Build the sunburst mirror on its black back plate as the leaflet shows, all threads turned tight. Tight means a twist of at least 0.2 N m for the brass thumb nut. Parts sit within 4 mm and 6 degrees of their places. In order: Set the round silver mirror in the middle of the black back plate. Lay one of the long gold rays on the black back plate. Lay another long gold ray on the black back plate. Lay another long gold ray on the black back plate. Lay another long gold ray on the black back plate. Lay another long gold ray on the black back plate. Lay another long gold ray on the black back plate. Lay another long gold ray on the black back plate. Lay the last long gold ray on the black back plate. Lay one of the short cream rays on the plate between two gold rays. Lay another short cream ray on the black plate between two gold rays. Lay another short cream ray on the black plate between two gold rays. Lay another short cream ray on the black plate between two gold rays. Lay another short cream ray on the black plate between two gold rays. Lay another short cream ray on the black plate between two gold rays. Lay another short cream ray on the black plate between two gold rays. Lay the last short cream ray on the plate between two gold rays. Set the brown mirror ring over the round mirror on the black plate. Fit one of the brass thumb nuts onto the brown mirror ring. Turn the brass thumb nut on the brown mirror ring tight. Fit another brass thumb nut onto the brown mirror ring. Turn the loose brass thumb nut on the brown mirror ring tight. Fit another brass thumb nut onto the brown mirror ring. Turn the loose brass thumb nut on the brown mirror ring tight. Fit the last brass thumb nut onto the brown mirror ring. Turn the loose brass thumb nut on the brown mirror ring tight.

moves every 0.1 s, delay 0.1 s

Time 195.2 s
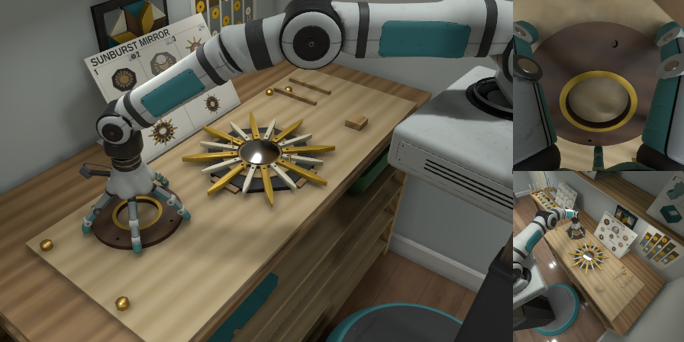C538 R434682438500600500587500549158t500387631i607465632m567591632r434591632l393465632e524571431

Rt500505504i495502503m497496503r504496503l505502503
Ri495502504m497496504r503496504l505502504
Rt500499500i497501502m498497502r502497502l503501502
Rt500505503i489503507m493490507r507490507l511503507
Rt500512506i480506510m488483510r513483510l520506510
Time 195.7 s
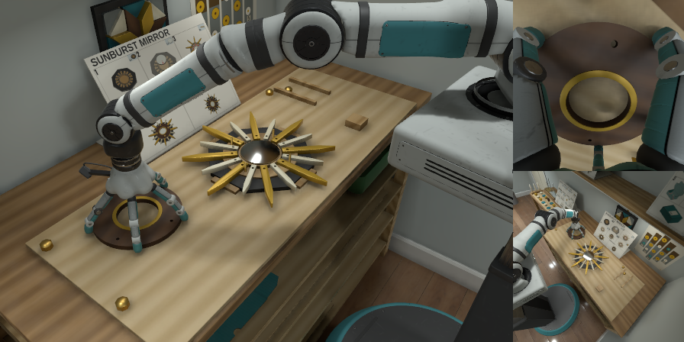C538 R434682438499600500587500549158t500391634i603467635m563587635r437587635l397467635e524571431

Rt500514506i477507510m486481510r514481510l523507510
Rt500513506i478507510
hold
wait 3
R503494501
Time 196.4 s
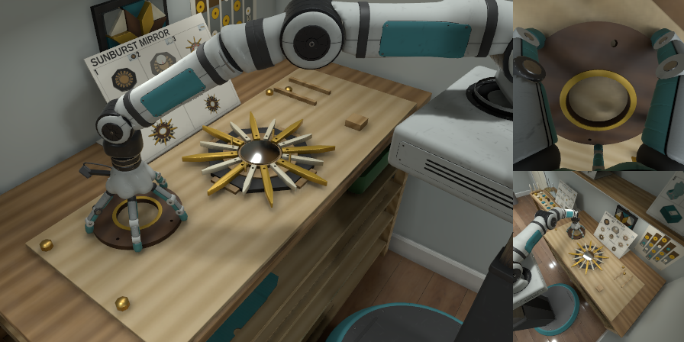C538 R434682438500600500587500549158t500393634i602467635m562586636r438585636l399467636e524571431

R507483504
R516475512500501500500
R528472521500502500500
R537477528500503500500
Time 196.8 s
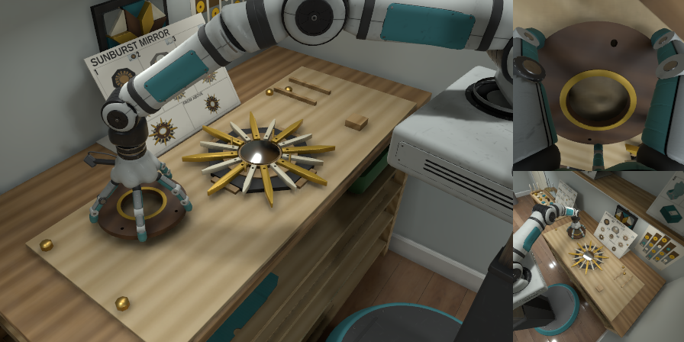C538 R439675441500600500587500549158t500393634i602467635m562585636r438585636l399467636e525561432

R541484532500503500500
R543490533500503500500
R544493533
R544495533500502499500t500513507i478506510m488483509
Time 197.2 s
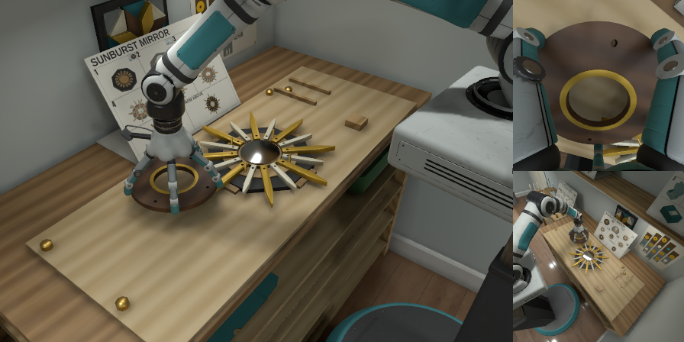C538 R456669456499600500589501545158t500393634i602467635m562585636r438585636l399467636e531540440

R544497534500503499500
R544498534500503499500
R544499533500502499500
R543499533500502499500r512483509l522507510
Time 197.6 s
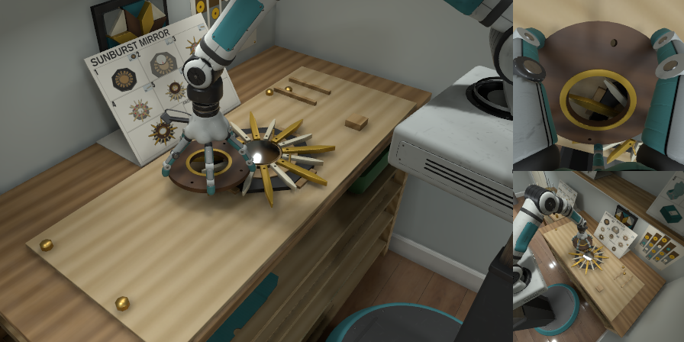C538 R475669471499600500591501541158t500392634i602466635m562585636r438585636l399467636e539530448

R543498534500503500500
R543498533501503500500
R543498532501502499500
R537499528500502499500
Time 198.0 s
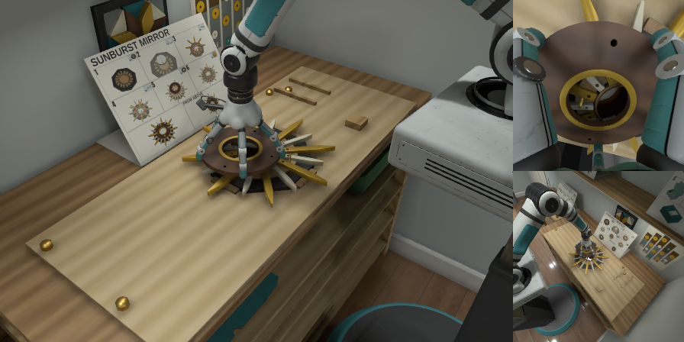C538 R494669485499600500593501538158t500392635i602467635m562585636r438585636l399467636e546523457

R528501521
R517501513
R508500505
R502499501
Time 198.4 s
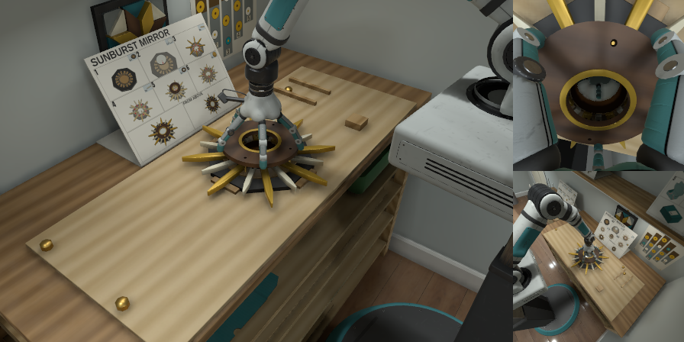C538 R504669493500600500593500537158t500392635i602467635m562585636r438585636l399467636e551521463

hold
hold
hold
R501498500500501500500t500514507i477506511m488484509r511484509
hold
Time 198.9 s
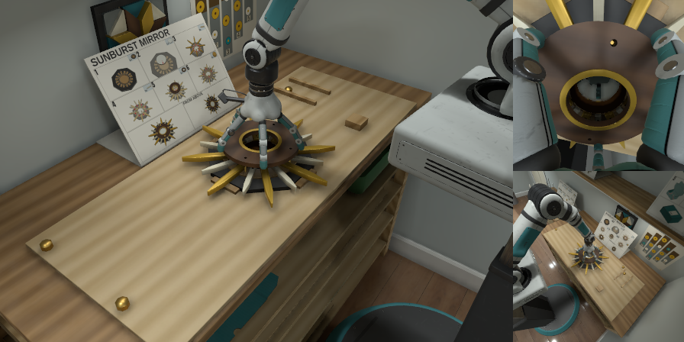C538 R504669493500600500593500536158t500393635i602466635m562585636r438585636l399467636e551521463

R501500500
hold
R502501500
R502502500
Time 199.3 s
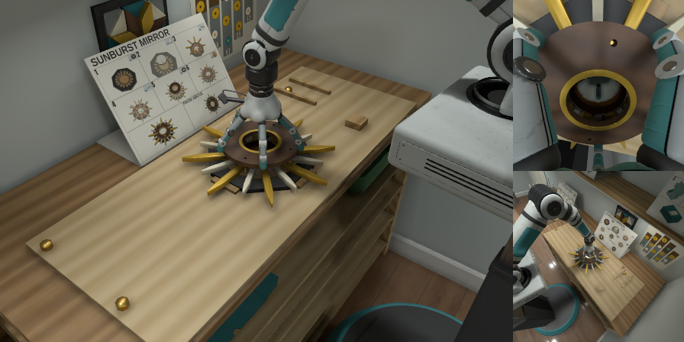C538 R504670493500600500593500536158t500393635i602467635m562585636r438585636l399467636e551522464

R501503500
R501503500
hold
hold
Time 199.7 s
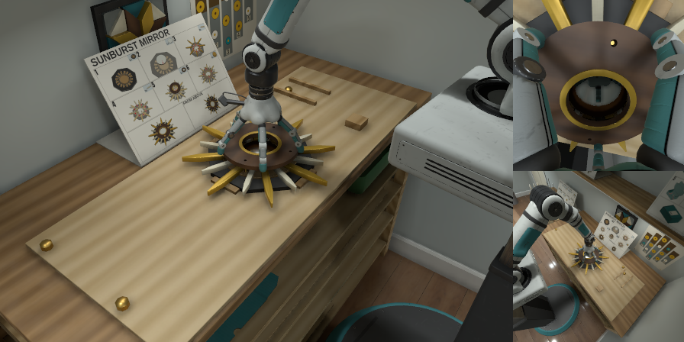C538 R504672493500600500593500536158t500393635i602467635m562585636r438585636l399467636e551523464

hold
R501501500m489485508l523506510
R501503500
R501504500
R501504500
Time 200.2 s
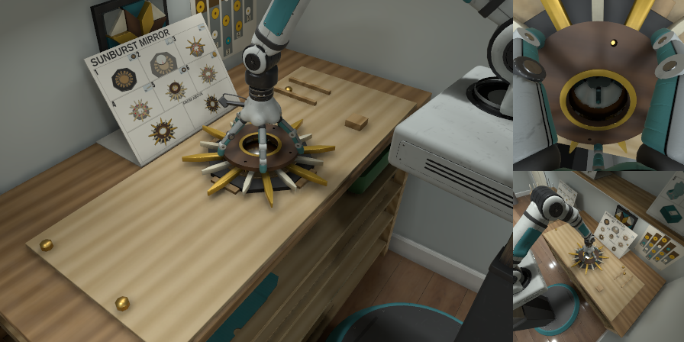C538 R504673493500600500593500536158t500393635i602467635m562585636r438585636l399467636e550524464

R502503500
R502502500
R501502500
R501501500
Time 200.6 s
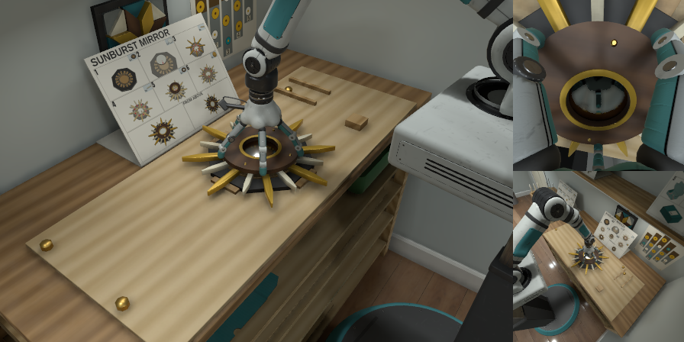C538 R504675493500600500593500536158t500393635i602466635m562585636r438585636l399467636e549525465

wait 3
R501500500t500511506i483504509m492489507r508489507l517505509
Rt500504502i494501503m497496502r503496502l506502503
Rt500499500i500500499m500500499r500500499l500500499
Rt500499500i500500499m500501500l499500500
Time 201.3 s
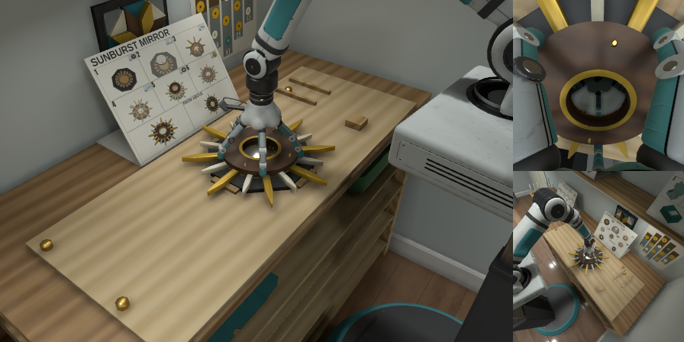C538 R504675493500600500593500536158t500392634i603466635m563586635r437586635l398467635e549525465

Rt500499499i501500500m500501500r499501500l499500500
Rm501501500l499500500
Rt500498497i503499498m502502498r498503498l497499498
Rt500493493i508497495m505506495r495507495l493498495
Rt500493495m505507495r495508495l492497495
Rr496506496l494498496
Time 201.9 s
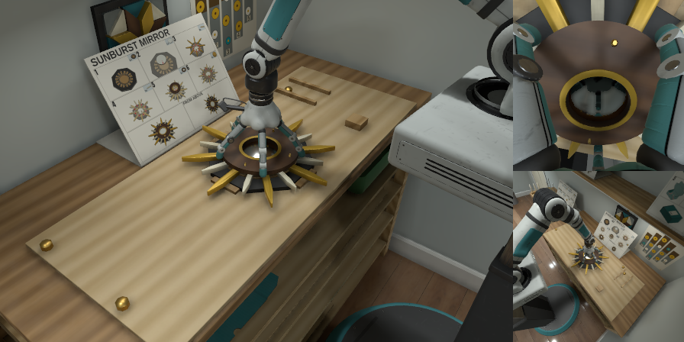C538 R504676493500600500593500536158t500389631i606465633m565589634r435588634l395466633e549526465

Ri501500499m502503497
hold
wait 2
R502497500
R502491500
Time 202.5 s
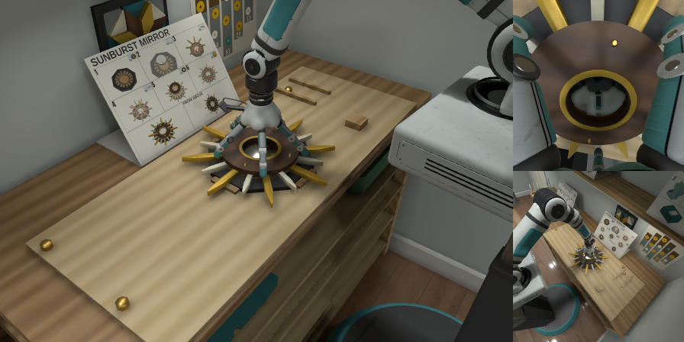C538 R504676493500600500593500536158t500383627i612463629m568593630r430596629l388463629e549526465

R501485500
R501481500
R501479500
R502486500
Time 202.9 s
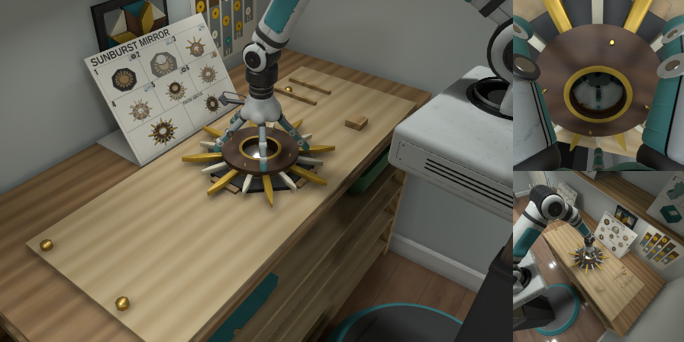C538 R504670493500600500593500536158t500383627i612463629m568593630r430596629l388463629e551522464

hold
hold
hold
R501499500m501502498
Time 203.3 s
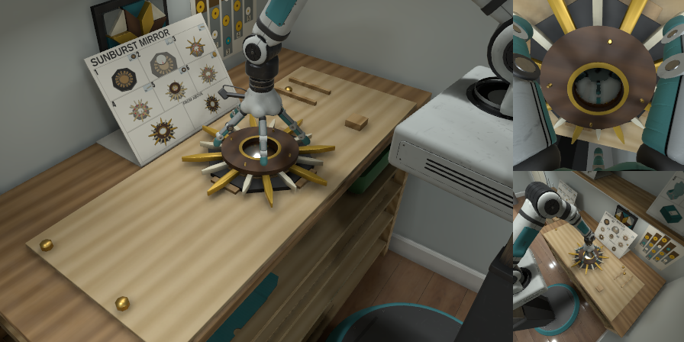C538 R504667493500600500593500536158t500383627i612463629m568593630r430596629l388463629e553519463

Rt500504503i497501503m499499501r503497503l503501503
Rt500512511i488504510m494492508r508489510l512504510
Rt500521516i480507515m488484514r513482515l520507515
Rt500523515i478507514m487482514r513481514l522508514
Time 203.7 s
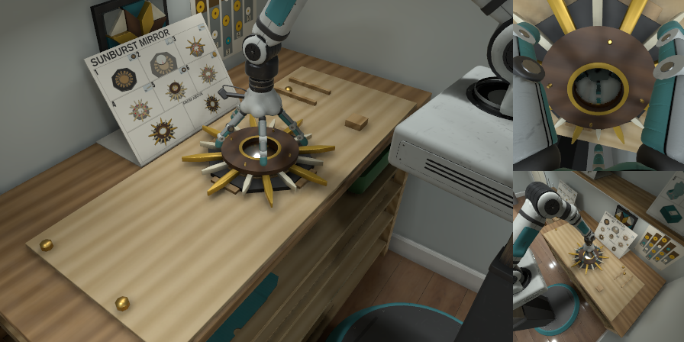C538 R504667493500600500593500536158t500391635i605466635m565589635r435589635l395465635e553519463

Rt500515509i484505509m490486509r510486509l516506509
Ri491503504l509503504
hold
hold
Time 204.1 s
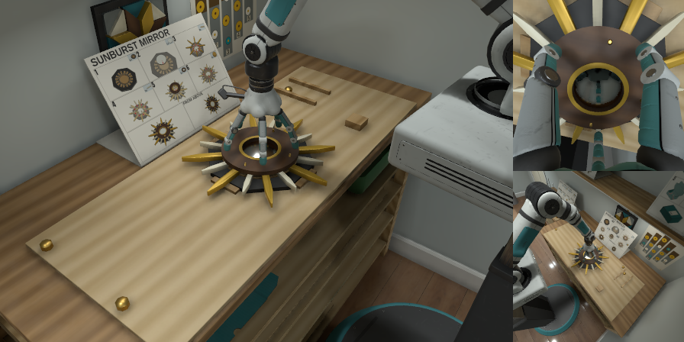C538 R504667493500600500593500536158t500410647i586472646m553573646r447573646l414472646e553519463

R504494509500494500500t500502500i498501500m498498500r501499500l503501500
R507490520500487500500t500505500i495502500m496495500r503496500l506502500
R509491533500482500500t500508500i492503500m495493500r505493500l508502500
R511495542500478500500t500510500i491503500m495492500r506492500l509503500
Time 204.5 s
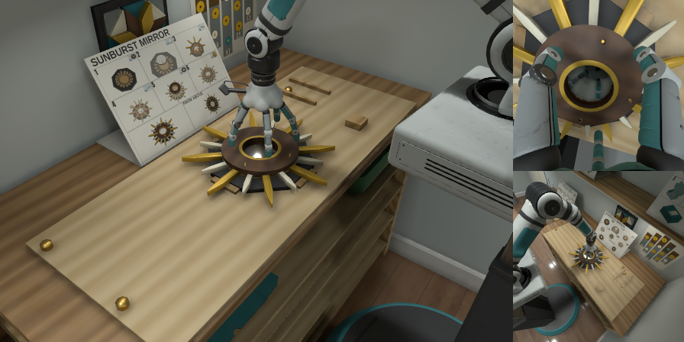C538 R506664499500600500588500548156t500414647i581474647m550569647r449570647l419474647e554519464

R514498547500475500500t500509500i491503500m494492500r506492500l509503500
R515499549501474500500t500507500i490503500m494492500r506492500l510503500
R514499550501473500500t500506500i490503500m494492500r506492500l510503500
R514499550500473500500t500506500i489503500m494491500r506491500l510503500
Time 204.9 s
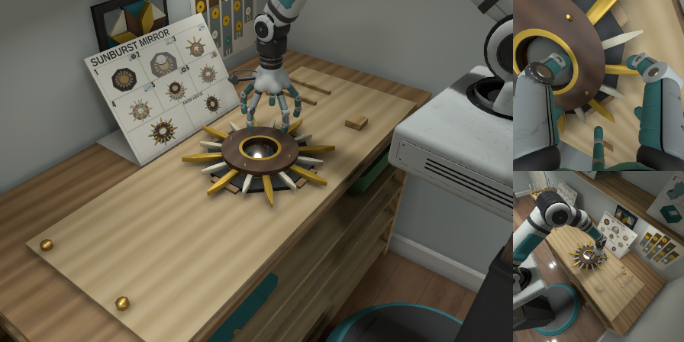C538 R511664520500600500564499577131t500425647i569478647m543559647r457559647l431478647e559522474

R514499550500473500500t500506499i489503500m493491500r506491499l510503500
R515499549500474501500t500507499i489504500m493491500r506491499l511504500
R514499549501474501500t500508500i489504500m493491500r507491500l511504500
R514499549501473500500t500509500i489504500m493491500r507491500l511504500
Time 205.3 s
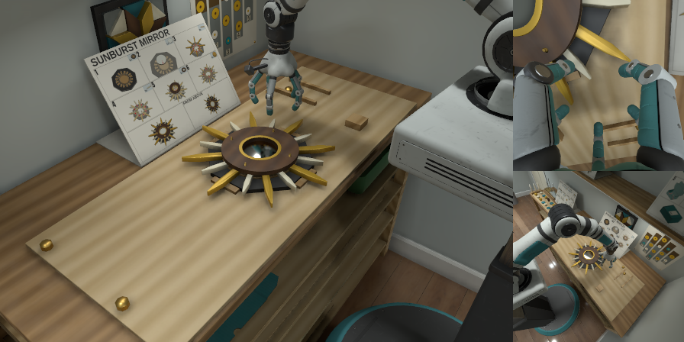C538 R517664543500600500528500596107t500434646i556482647m534548647r465548646l444482647e563529484

R514499549500473500500t500509500i489503500m493490500r507491500l511503500
R514499549500473500500t500508500i489503500m493490500r507491500l511503500
R514500549501473500500t500509500i489503500m493490500r507491500l511503500
R514501548501474500500t500510500i489504500m493491500r507491500l511504500
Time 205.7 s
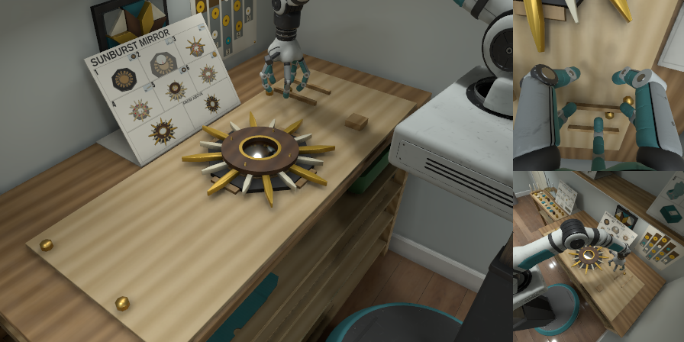C538 R523664565500600499486501599082t500445647i543486647m526536647r473537646l457486647e567540494

R513504545501476500500t500510500i489504500m493491500r507491500l511504500
R511508540501478500500t500510500i489504500m493491500r507490500l511504500
R508512531501481500500t500511500i489504500m493490500r507490500l511504500
R506515521501484500500t500511500i494502500m497495500r506492500l505502500
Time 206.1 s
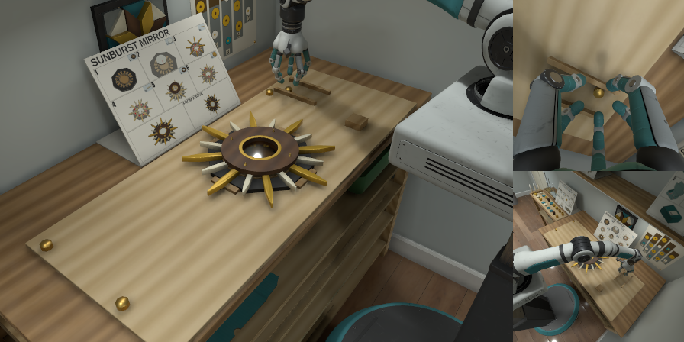C538 R528666582500600500456500590058t500456647i531490647m519527647r480528647l468490647e571558502

R503512510501490500500t500511500i495502500m497495500r503496500l505502500
R502505503t500511500r502497500l504501500
R501499500t500501499i497501499m498497499r501497499l503501499
Rt500505498i490503496m494492496r506492496l510503496
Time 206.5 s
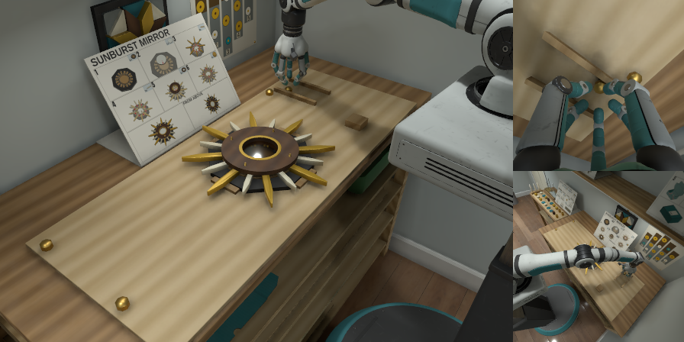C538 R529671588500600500442500582036t500472647i524492647m514520647r486520647l476493647e572570503

Rt500503500i499500500m500500499r500499500l501500500
Rm501502501r499502501
R500499498t500499501i503499501m502502501r498502501l498499501
Rt500500501i503499500m502502501r498502501l498499500
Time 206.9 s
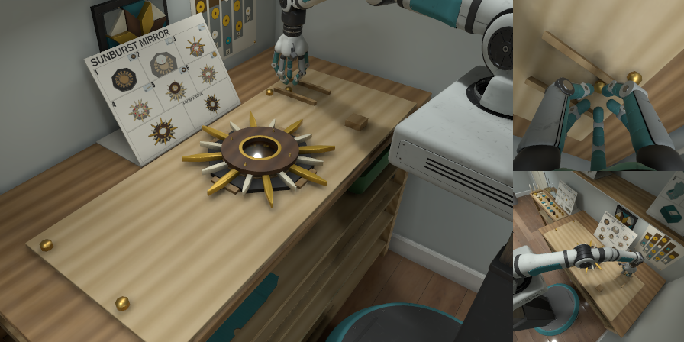C538 R529671588500600500442500582031t500474646i521493646m513518646r487518646l479493646e572570503

R500499498t500502500i501500500r499501500
hold
Rr500501500
hold
Ri504499499
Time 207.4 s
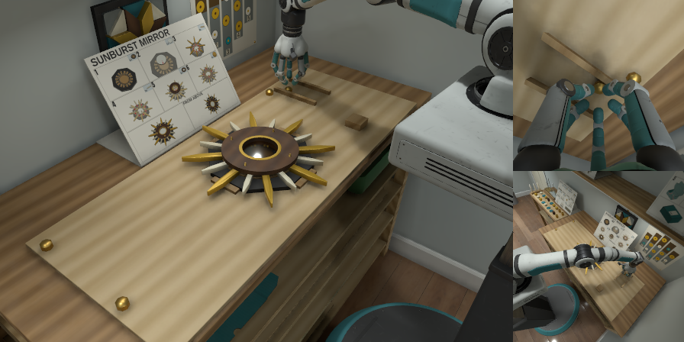C538 R529671588500600500442500582032t500476647i523493646m514519646r486519646l477493646e572570503

Ri507498501
Ri509497503
Ri509497503l500500501
Ri509497502
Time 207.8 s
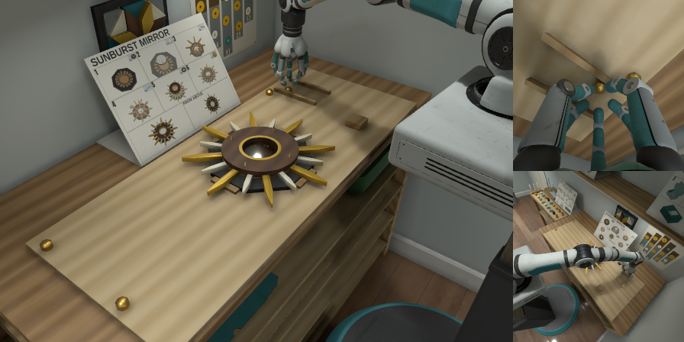C538 R529671588500600500442500582032t500476647i530491648m514519646r486519646l477493646e572570503

Ri509497502
Ri509497502
Ri509497501
Ri510497501
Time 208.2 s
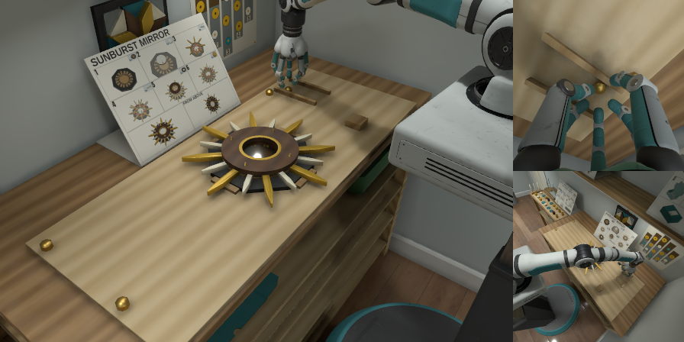C538 R529671588500600500442500582032t500476647i541487651m514519646r486519646l477492647e572570503

Ri510497501
Ri510497500
Ri510496500
Ri510496500
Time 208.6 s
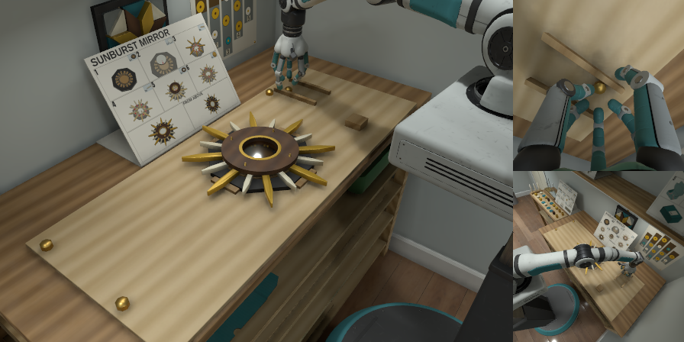C538 R529671588500600500442500582032t500476647i552483651m514519646r486519646l477492647e572570503

R501500499
R500506498i507498499
R500512498i507498499
R501514498i507498499
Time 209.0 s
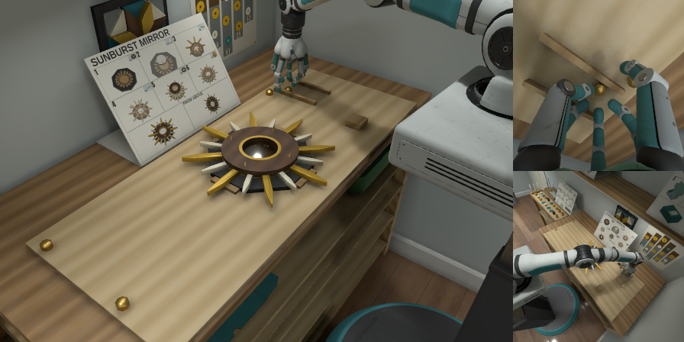C538 R529673588500600500442500582032t500476647i562480651m514519646r486519646l477492647e572571503

R501514499i507498499
R501510499i507498498
R501507498i507498498
Ri507498498
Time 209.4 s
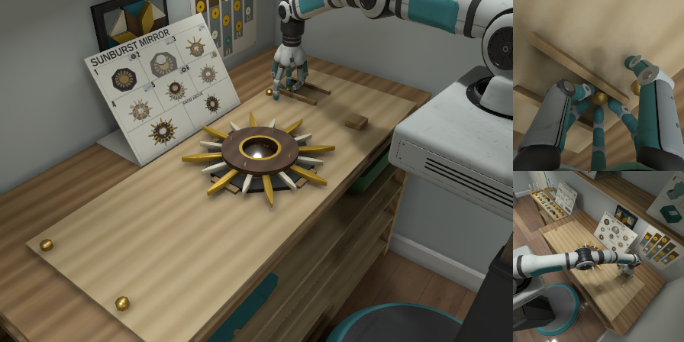C538 R529678588500600500442500582032t500476647i570478650m514519646r486519646l477492647e572577503

Ri507498498
Ri507498498
Ri507498498
Rt500504500m498498500r502498500
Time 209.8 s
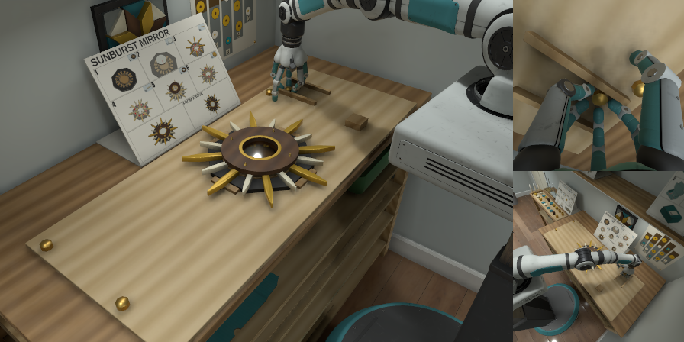C538 R529679588500600500442500582032t500476647i578475647m514519646r486519646l477492647e572578503

Rt500505500i507498497l503501500
Rt500505500i507497497m498498500r502497500
Rt500505499i507497497m498498500
Rt500505500i507498497m498498500r501497500
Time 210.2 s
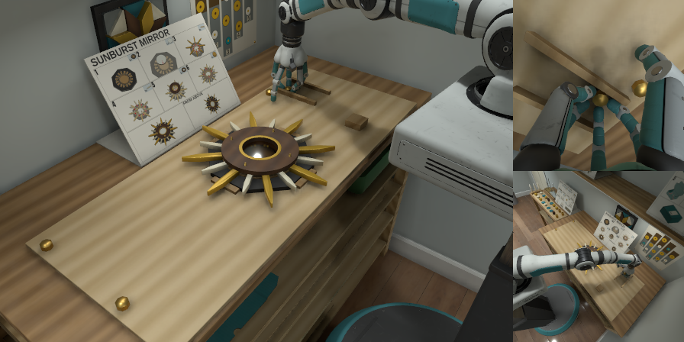C538 R529679588500600500442500582026t500481647i586472644m513518647r488517646l478493647e572578503

Rt500505499i507498497r502497500
Rt500505499i507498497m499497500
Rt500505499i506498496r502498500
Rt500505499i506498496m500496500r502498500
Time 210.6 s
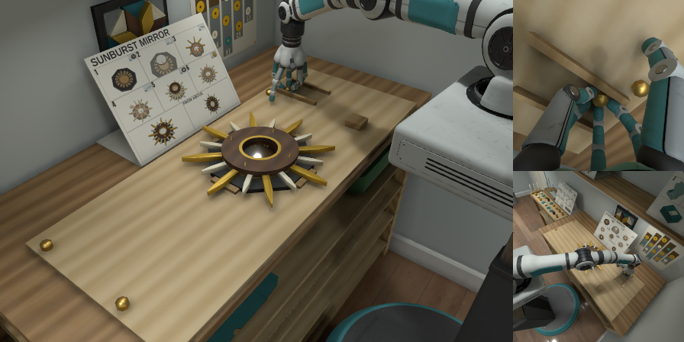C538 R529679588500600500442500582023t500483648i594470641m512518648r489515647l480493647e572578503

Ri506498496
Ri506498496r502498500
Ri506498496
R501501499i506498496
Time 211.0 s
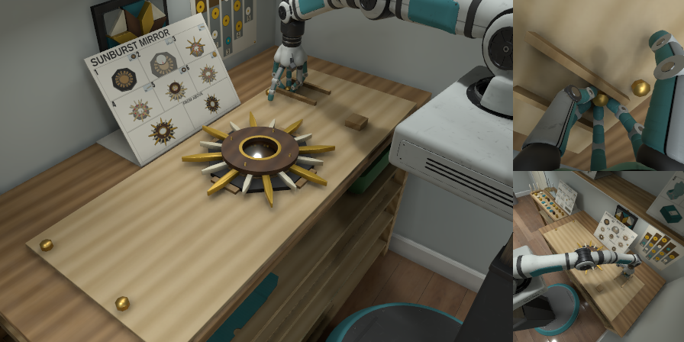C538 R529679588500600500442500582022t500483648i601467636m512518648r489515648l480493647e572577503

R501498499499499500500t500504498i478507511m498497498l503501499
R501487499499497500500i474508512l506502499
R500476497500493500500r501498498
R499470493501484500500i488504503l504502500
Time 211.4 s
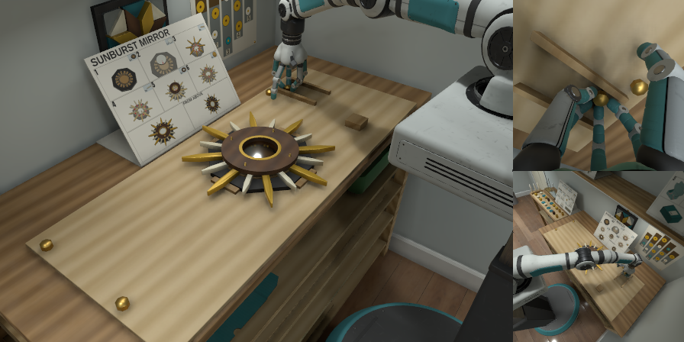C538 R529676588500600500440501580023t500483648i584473645m513518648r489515648l483495646e572577503

R498473485500474500500i492503501l504501500
R496477475500464500500i494502500r501498499l499500500
R494481466500458500500i494502500
R492486460500456500500i494502500
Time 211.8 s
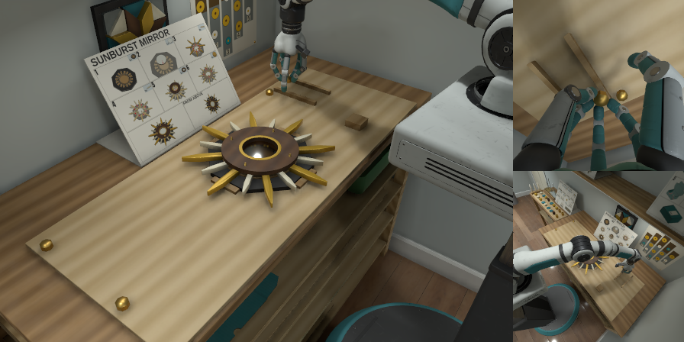C538 R527665580500600500411500546023t500483648i573476646m513518648r489515647l485495647e571557501

R492490459499455500500i494502500
R492493459499454500500i494502500
R492495459500454500500i494502500
R492497458500455500500i494502500
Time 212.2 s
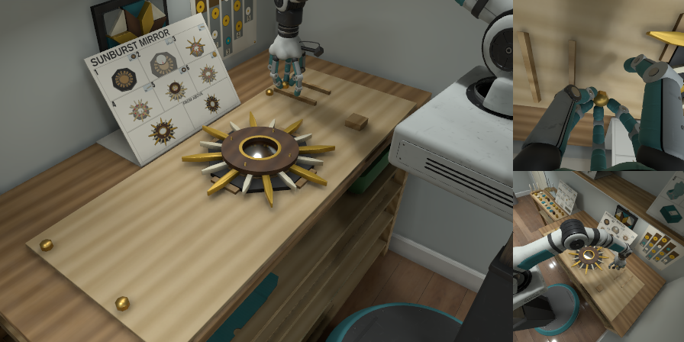C538 R524662564500600500401500487023t500483648i567478646m513518648r489515647l484495647e569539494

R492498458499455500500i494502500
R493499459499455500500i494502500
R493499459500455500500i494502500
R492498459500455500500i494502500
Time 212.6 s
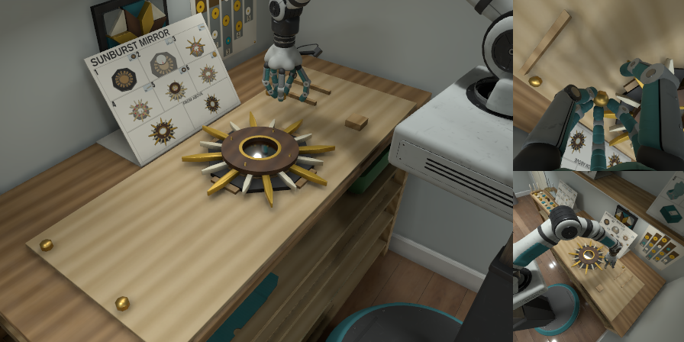C538 R520661543500600500439500421023t500483648i559481646m513518648r489515647l484495647e566529486

R492498459500454500500i494502500
R492500459500454500500i495502500
R493502459499456500500i495502500
R493504461499458500500i495501500
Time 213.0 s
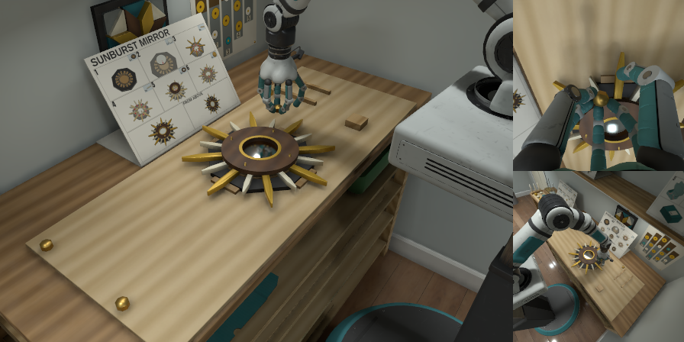C538 R516662525500600501504501400023t500483648i552483646m513518648r489515647l484495647e563522478

R494506467500461500500i495501500
R496509477500469500500i496501500
R498510486499479500500i496501500
R500506494499490500500i496502500
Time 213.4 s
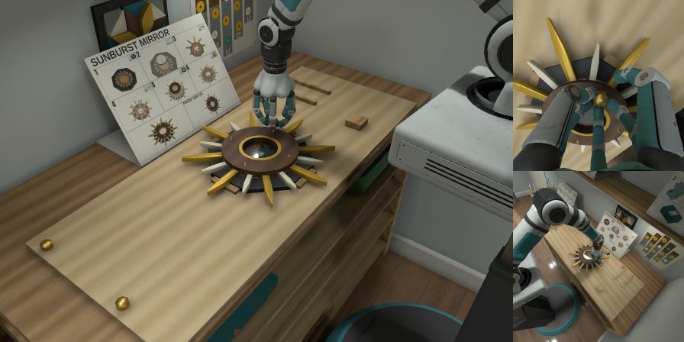C538 R513664513500600501551500414023t500483648i548484646m513518648r489515647l484495647e559520472

Ri496501500
Ri496501500
Ri496501500
Ri496501500
